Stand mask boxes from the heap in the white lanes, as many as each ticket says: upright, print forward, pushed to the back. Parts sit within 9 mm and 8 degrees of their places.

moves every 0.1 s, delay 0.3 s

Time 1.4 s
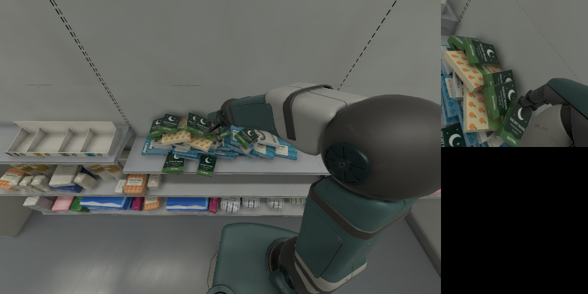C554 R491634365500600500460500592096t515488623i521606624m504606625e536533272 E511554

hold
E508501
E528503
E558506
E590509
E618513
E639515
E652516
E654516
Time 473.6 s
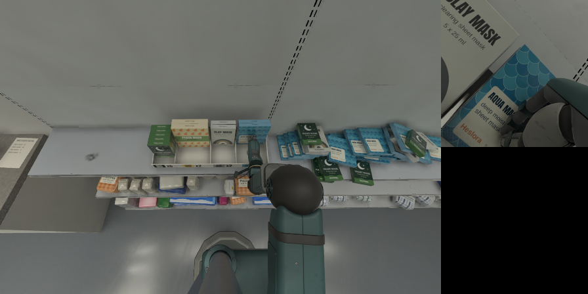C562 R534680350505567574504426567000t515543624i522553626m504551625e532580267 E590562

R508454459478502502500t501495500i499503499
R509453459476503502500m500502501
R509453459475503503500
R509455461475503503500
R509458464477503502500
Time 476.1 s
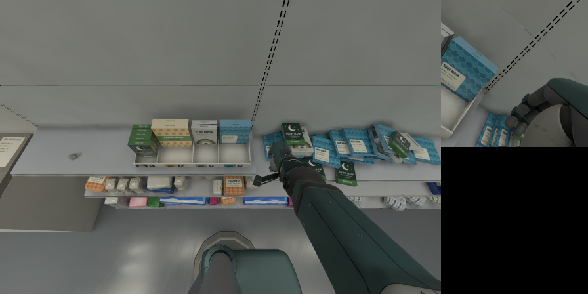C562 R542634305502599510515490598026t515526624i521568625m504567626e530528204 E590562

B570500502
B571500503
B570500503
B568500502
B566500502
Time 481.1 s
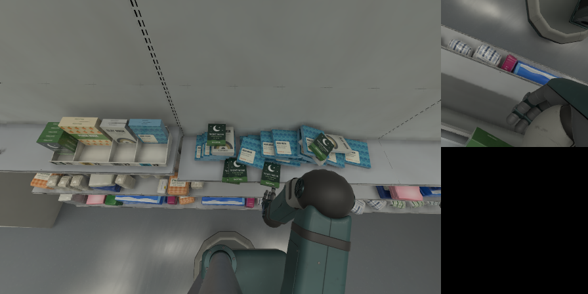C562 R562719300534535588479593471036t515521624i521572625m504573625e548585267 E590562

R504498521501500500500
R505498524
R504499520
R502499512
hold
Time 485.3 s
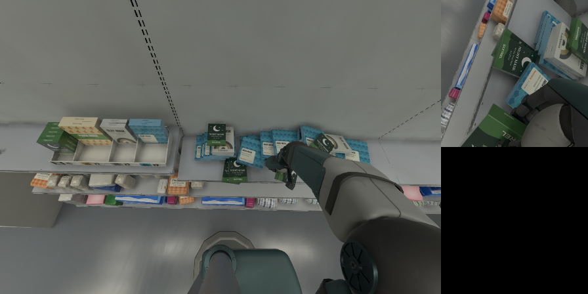C562 R561664309554583485437552558017t516534624i521565625m504567625e539545240 E590562

R502478508495536507500
R502479508495536506500
R503479508495536505500
R503479507495536504500
R502480506495535503500
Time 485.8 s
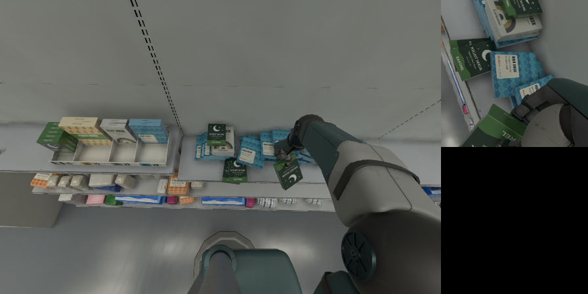C562 R560653312523585453474552581017t516534624i521565625m504567625e540546241 E590562

R502483504495531502500
R501490502496518501500
hold
R500499501500501500500
hold
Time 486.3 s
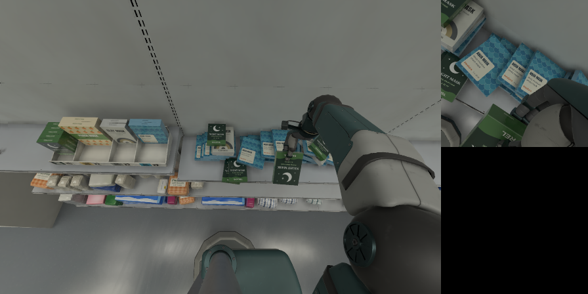C562 R560643315484580442522560577017t516534624i521565625m504567625e543549244 E590562

hold
R500500499
B498500500
B494500500
B489500500
B484500499
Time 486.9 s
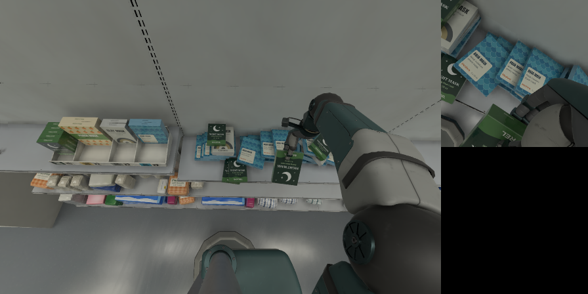C562 R560643315483580442523560577017t516534624i521565625m504567625e543549244 E590562

B479500499
B475500499
B472500499
B467500499
B463500499
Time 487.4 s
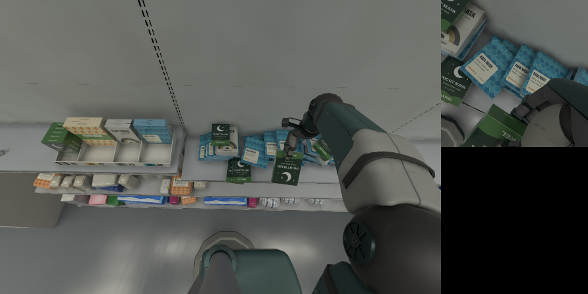C562 R560643315483580442522560577017t516534624i521565625m504567625e543549244 E590562

B459500499
B455500498
B451500498
B449500498
Rt502521492m500492497 B445500498
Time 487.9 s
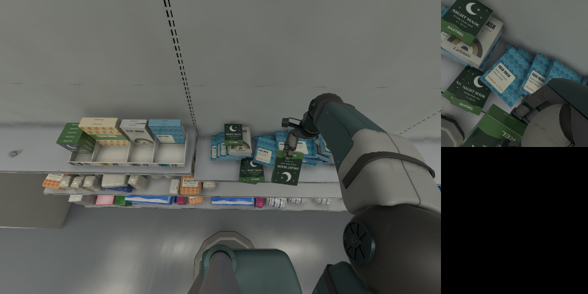C562 R560643315483580442522560577017t516534624i521565625m504567625e543549244 E590562

B442500498
B439500498
B436500498
B434500498
B432500498
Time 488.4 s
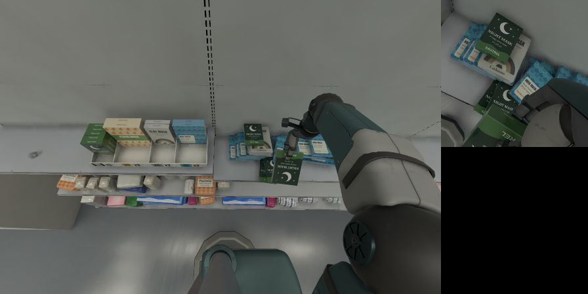C562 R560643315483580442522560577017t516534624i521565625m504567624e539549244 E590562

B431500498
B428500498
B428500498
B427500498
B425500497
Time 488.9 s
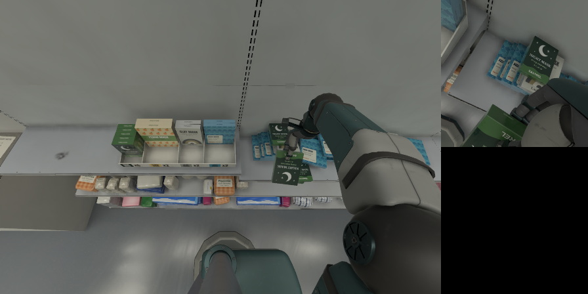C562 R560643315483580442522560577017t516534624i521565625m504567624e539549244 E590562

B425500497
B425500497
B425500498
B425500498
B426500498
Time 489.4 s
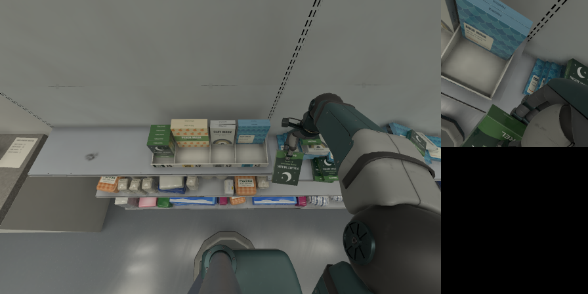C562 R560643315483580442523560577017t516534624i521565625m504567624e543549244 E590562

B427501497
B428501497
B429500499
B432500500
B434500499
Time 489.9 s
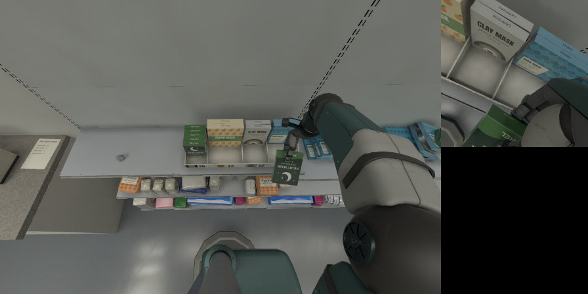C562 R560643315483580442523560577017t516534624i521565625m504567624e543549244 E590562

B435500498
B438500498
B441500498
B443500498
B446500498
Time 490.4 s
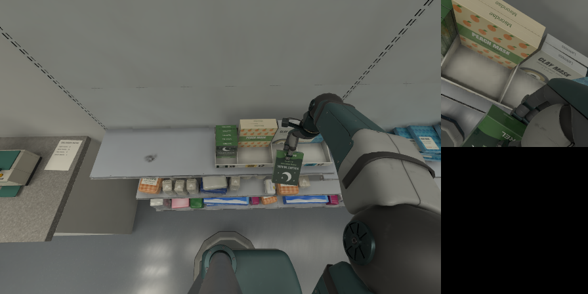C562 R560643315483580442523560577017t516534624i521565625m504567624e543549244 E590562

B450500498
B453500499
B457500499
B461500499
B466500499
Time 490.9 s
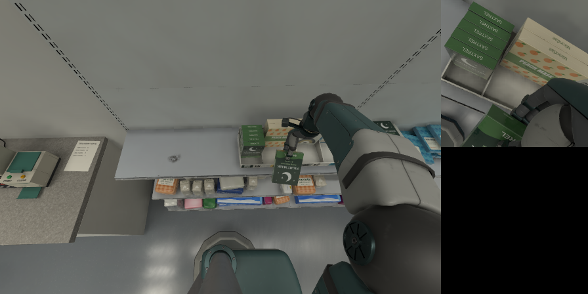C562 R560643315483580442523560577017t516534624i521565625m504567624e543549244 E590562

B469500499
B473500499
B478500499
B483500500
B487500500
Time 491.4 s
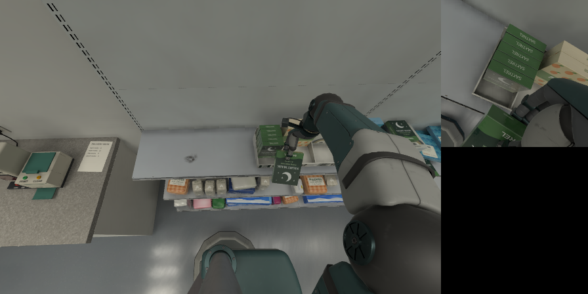C562 R560643315483580442523560577017t516534624i521565625m504567624e542549244 E590562

B491500500
hold
hold
hold
hold
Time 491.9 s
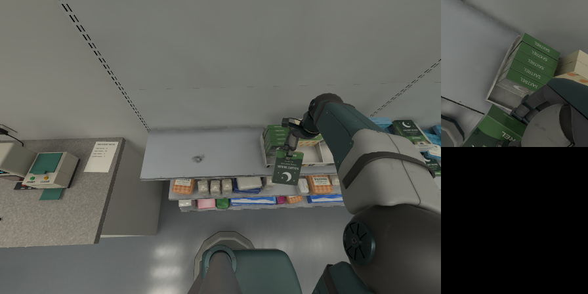C562 R560643315483580442523560577017t516534624i521565625m504567624e543549244 E590562

hold
R485509503499498500500
R471521506498496500500t502519493i500486496m500494498
R460529510497495500500t502517494i500488496
R454534512497494500500t502516494m500495498
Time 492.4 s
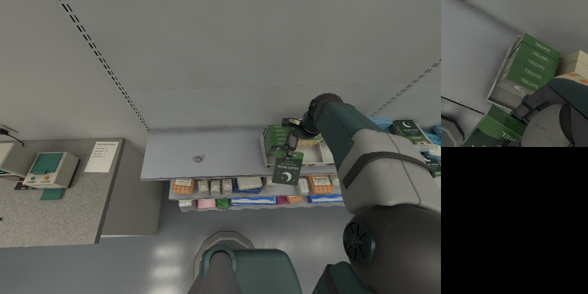C562 R560643315483580442523560577017t516534624i521565625m504567624e543549244 E590562

R451536511497493500500t502515495i499490497
R450537511497493500500t502515495m500496498
R451537512497494500500t502514496i499491498m500496499
R456539513498495500500
R472539515499497500500
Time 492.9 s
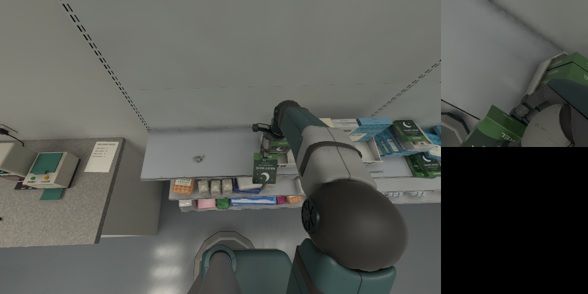C562 R539659320489577437514564576017t516533624i522564625m504567624e535557253 E590562

R490538517
R500533515500500500500t501513496i500492497m500497499
R502525511t501512497
R501514506t501511496i499492497
Rt502512496i499490497
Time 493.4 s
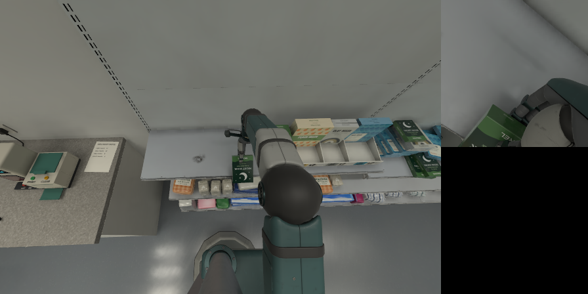C562 R520681329494574433508567574018t516533624i521565625m504567625e526578267 E590562

Rt502513496i499489497
hold
R501501500t502510498i500492498m501496498
R501501502t500503499i500497499m500499499
R501501505t500499500i500501500m500501500
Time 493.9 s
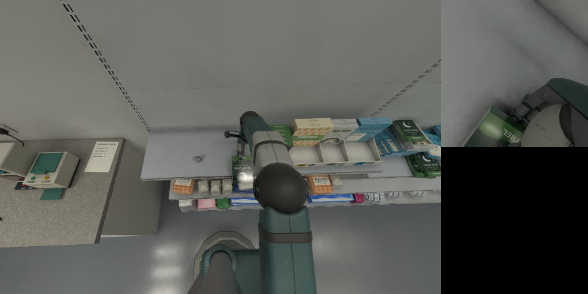C562 R520686331494574432508568573021t515532624i521567625m503569625e526583269 E590562

R502502508t500497500i500503500m500503500
R502502510501501500500t500497500i500505500m500505500
R501501511t500493500i500505500m500506500
R501499511t500493500i499504500m500504500
R501492508t500495500i499501500m500501500
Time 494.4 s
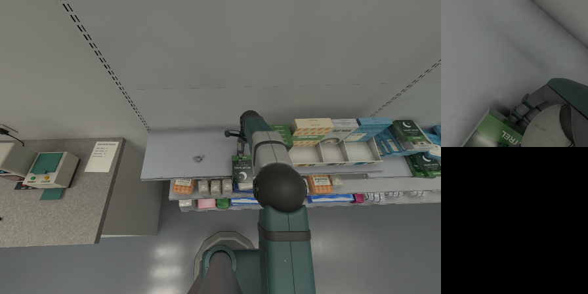C562 R521687334494574433508567573028t515528624i522570626m504571625e526586270 E590562

R501485504t500498500i500499500m500497500
R500476498501499500500i500498500
R500471489501496500500
R500475470503486501500
R500485452504476501500
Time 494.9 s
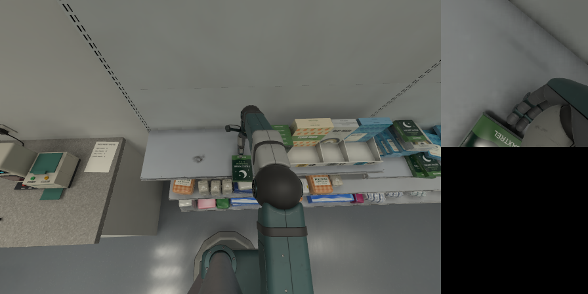C562 R521683338494574433509567574038t515521624i521573626m504574625e526585269 E590562

R500493451505469501500
R499498461506465501500
R498501475507463500500
R498502484507462499500
R498502488506462498500
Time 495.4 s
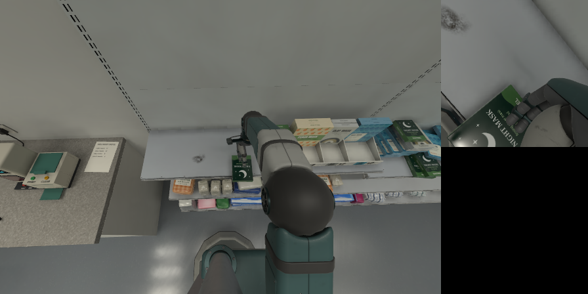C562 R522674321513579440483562577037t515521624i521572626m504573625e525564259 E590562

R498502488506463497500
R499503488507463496500
R499503487508463495500
R500503487508463495500
R500503487507463493500
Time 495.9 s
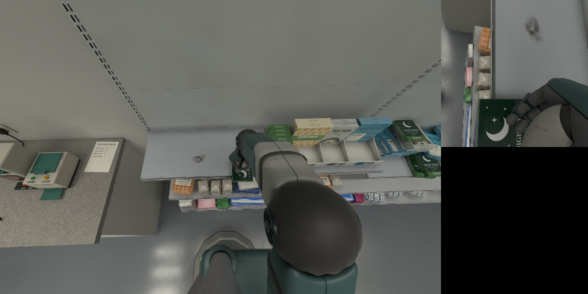C562 R522675312550584478432554551037t515521624i521572626m504573625e522552249 E590562

R500504487507463492500
R501504487508463491500
R502504487508464491500
R503504487508465490500
R503505488509464488500
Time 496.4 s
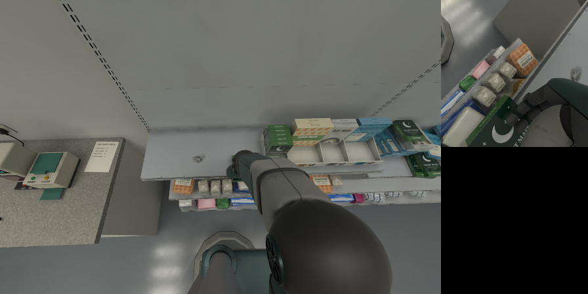C562 R523677308558578524419558509037t515521624i521572626m504573625e521547244 E590562

R504505488509465487500
R504506488509466486500
R505509488509466485500
R505516486509468484500
R505522486509471484500
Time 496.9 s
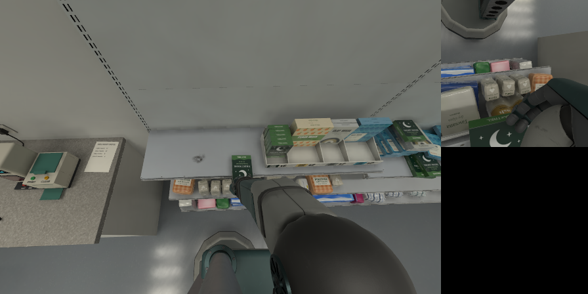C562 R523679303540559570440575471037t515521624i521572626m504573625e521545240 E590562

R505527491507478487500
R504528498505485491500
R502518501502492495500
hold
hold
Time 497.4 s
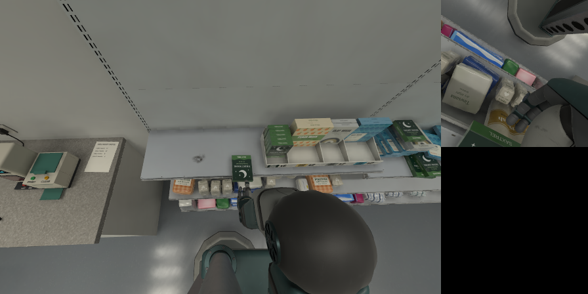C562 R524688297508540591483591462037t515521624i521572626m504573625e522552250 E590562

hold
R500499509
R499499518
R499499521
R499500520
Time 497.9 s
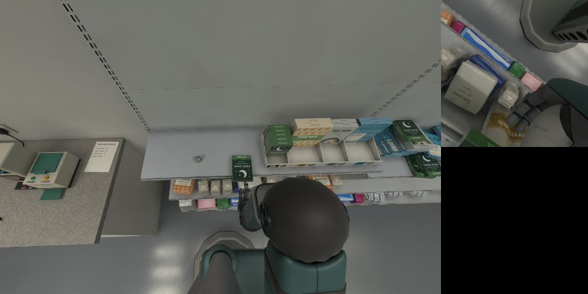C562 R524692298503538593490592463037t515521624i521572626m504573625e522557254 E590562

R500500519
R500500516501501500500
R500499510
R500499503500500500500
hold
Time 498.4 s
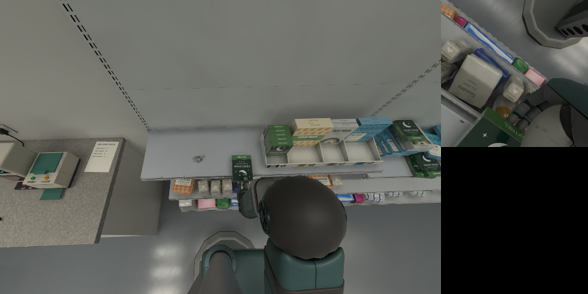C562 R524692308503538593490592463037t515521624i521572626m504573625e523558255 E590562

hold
Rt500505500i500494500m500495500
hold
Ri500494500m500495500
Rt500504500i500494500m501500500
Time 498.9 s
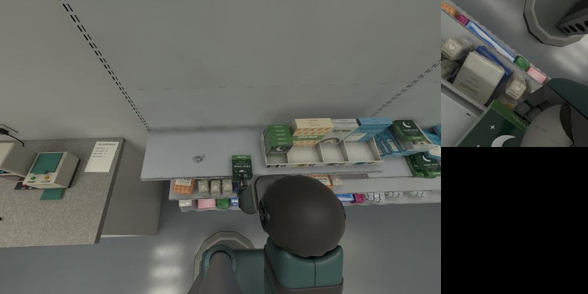C562 R524692310504537593490592463037t515521624i521572626m504573625e523559255 E590562

Rt500504500i500493500
Rt500504500i500498499m500501500
Rt500501500i500497499m500499500
Rt501510497i500491497m500496499
Rt502519494i499484495m500493498
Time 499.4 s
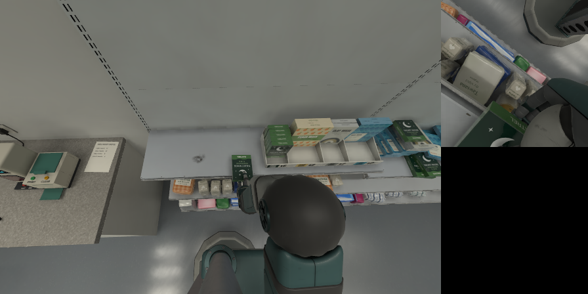C562 R524692310504537593490592463024t515528625i521563626m504569625e523559255 E590562

Rt503525491i499481493m500492497
R500497500499501500500
R499483498492503501500i499481493m500493498
R498469497485506503500
R498467498483517507500t503524491m500494498
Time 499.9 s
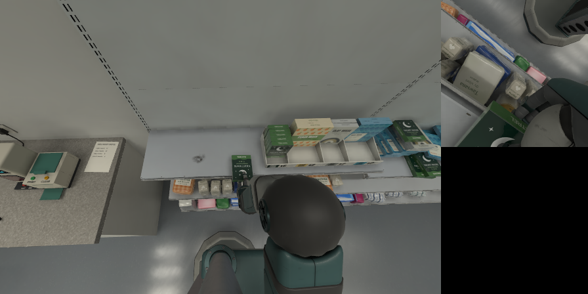C562 R524691310504538593489592463018t515531624i521562625m504565624e523558254 E590562

R497473501483527510500
R496478505485533510500
R496480507486536509500
R497481506487537507500
R497482505490537506500
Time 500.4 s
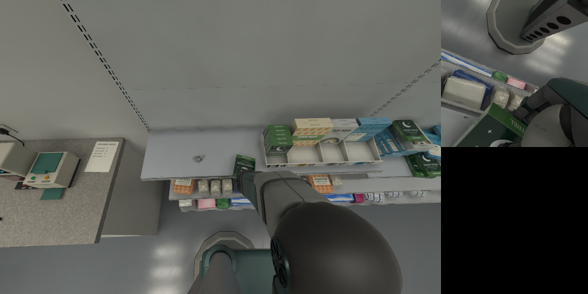C562 R524678310527564572461576448017t515530624i521561625m504564624e522546243 E590562

R498483506493538505500
R498483507496539504500
R499483506498539504500
R500483505500539504500
R500484505500539504500
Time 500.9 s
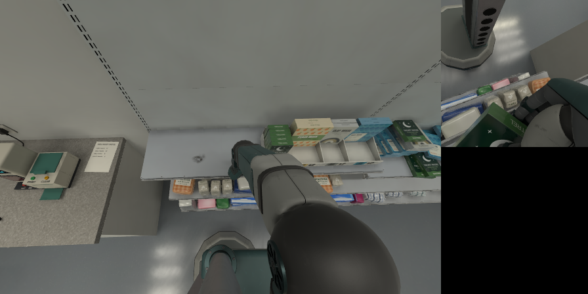C562 R523669311556578529424562479017t515530624i521561625m504564624e521547243 E590562

R500484505500539504500
R501484506502538504500
R502484505504538505500
R502484503508537506500
R503484502513536507500
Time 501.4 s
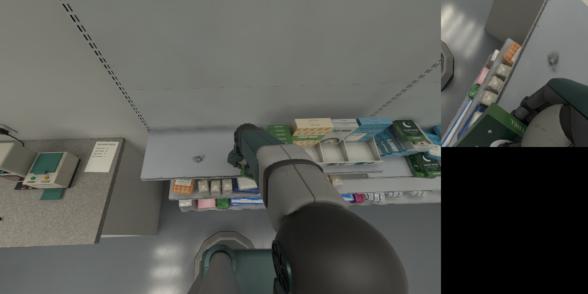C562 R523661312557582490423557531017t515530624i521561625m504564624e522547243 E590562

R503485500517534509500
R503485500519532510500
R503485499520531512500
R503486499520530514500
R503487499520527515500
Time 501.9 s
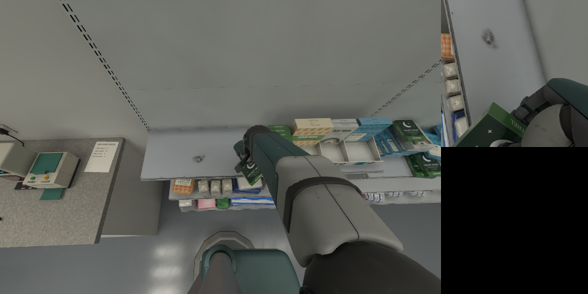C562 R523653314532592479456534583017t515530624i521561625m504564624e525540235 E590562

R503488499517523515500
R502493499510514510500
hold
hold
hold
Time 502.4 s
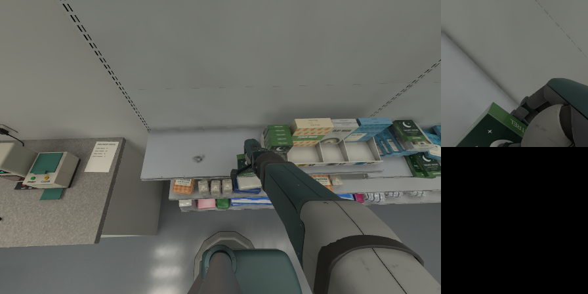C562 R524646314501600504499496600017t515530624i521561625m504564624e527533221 E590562

hold
B504500500
B515500501
R502499500 B530500503
B543500506
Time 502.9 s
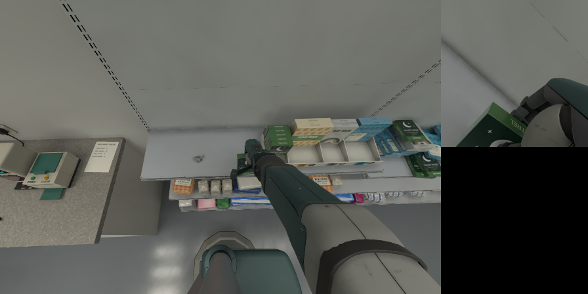C562 R524646314500600505501495600017t515530624i521561625m504564624e528533221 E590562

B553500507
B557500507
B556500507
B549501507
B538500506
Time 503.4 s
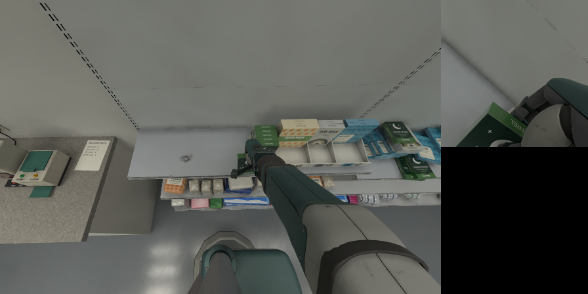C562 R524646314500600505501495600017t515530624i521561625m504564624e527533220 E590562

B525500502
hold
hold
hold
hold
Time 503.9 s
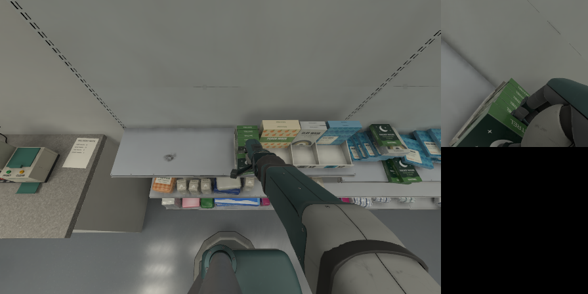C562 R523646314500600505501495600017t515530624i521561625m504564624e525533220 E590562

hold
hold
hold
R499500501501500500500
R503502505508502501500
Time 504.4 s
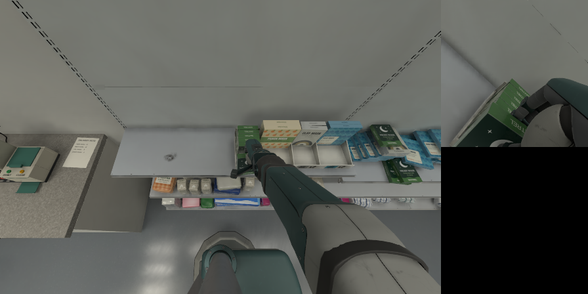C562 R524646314500600505501495600017t515530624i521561625m504564624e526533220 E590562

R507505510515504502500
R507507512518505503500
R506507513519505503500
R506506512517504503500
R506505509513503502500
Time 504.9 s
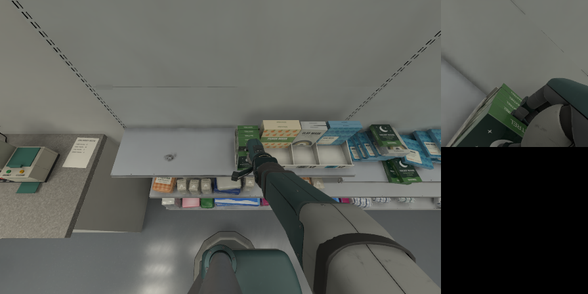C562 R525648319498597523506477597017t515530624i521561625m504564624e527534224 E590562

R503503504508501501500
hold
hold
R500499500500500500500
hold
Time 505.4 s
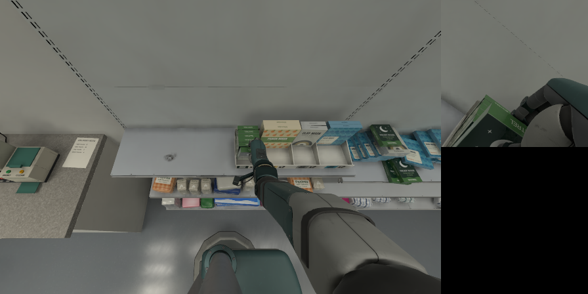C562 R527650323496591542511459590017t515530624i521561625m504564624e528538231 E590562

hold
R500500500
R500500501
hold
hold
hold
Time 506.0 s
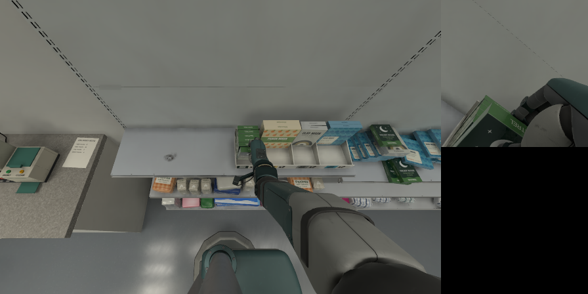C562 R527650324496591542511459590017t515530624i521561625m504564624e528538231 E590562

R501499499
R501501499
R501511500
R500522501
R500528504
R500529505
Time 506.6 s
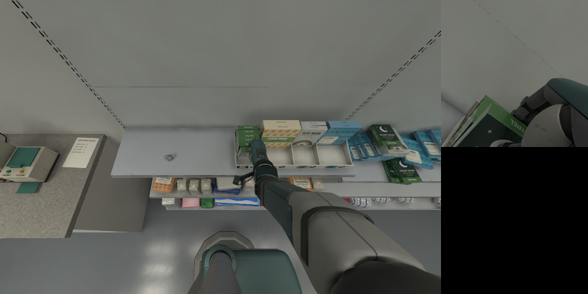C562 R528650324496591542511459590017t515530624i521561625m504564624e529538232 E590562

R500524505
R500518504
R500510502
hold
hold
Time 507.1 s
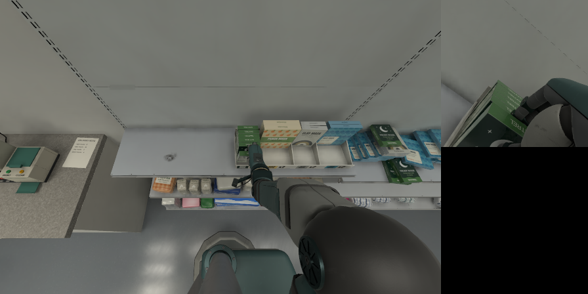C562 R528664326496591542511459591017t515530624i521561625m504564624e529547243 E590562

Rt502513496i500491497m500498499
Rt500501500i500499500m500499500
Rt500498500i500502500m500502500
Rt500497500i500503500m500503500
hold
hold
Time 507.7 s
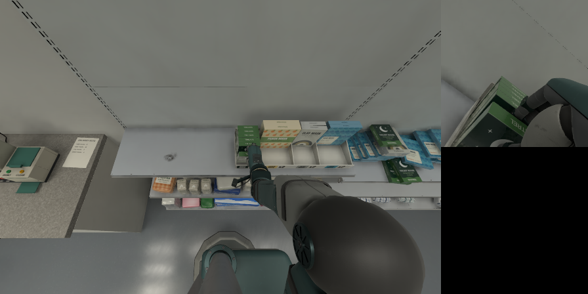C562 R528666327496591542511459590019t515530624i521562625m504564624e529549246 E590562

R500495500500500499500
R500487499502498497500
R500483498506498496500
R500484499510499497500i500502500m500499500
R500489500510500499500m500499501
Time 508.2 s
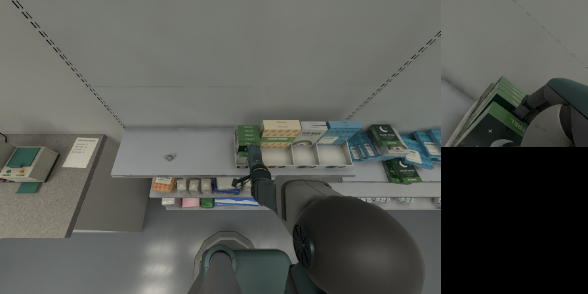C562 R528665327497591542510458590024t514527624i521565626m504567624e529547244 E590562

R500496502
R500500504
R500500506
R500496499499500500500m500501500
R501489485497500500500
